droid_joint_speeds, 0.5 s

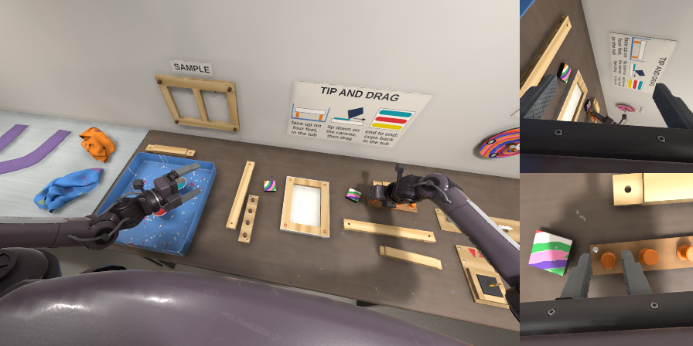R joints 36 46 -50 65 -46 -27 -101, 588 -360 45, 37 0 -93, 0 -100 0, 34. L joints 52 85 -117 109 41 15 154, 444 287 202, 79 -55 -26, 21 -15 97, 110. Torso joints 905. Base. Camera 126 14 765, 56 11 -82, 19 -98 0

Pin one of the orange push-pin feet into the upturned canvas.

[0.00, -0.04, -0.03, -0.08, 0.06, 0.01, -0.05, 1.00, 0.00, 0.00, 0.00, 0.00, 0.00, 0.00, 0.00, 0.00, 0.000, 0.000, 0.000, 0.000]
